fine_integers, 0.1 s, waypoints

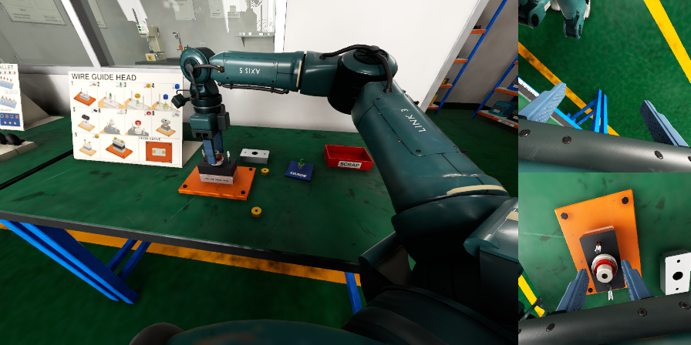R 526 -129 99, 0 0 -100, 80 -59 0, 49. L 264 387 240, 0 0 -100, 0 100 0, 110. Base. Head -28 37. Camera 106 -41 345, 70 -37 -60, -47 -88 0
52558,-12910,9892,28037,14151,19,4870,26442,38749,24009,9,31408,20,11000,0,0,0,-4885,6462

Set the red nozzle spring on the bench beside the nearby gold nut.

52521,-12881,9592,28139,14201,-98,4870,26435,38750,24008,8,31408,23,11000,-20,-2,-2,-4854,6450
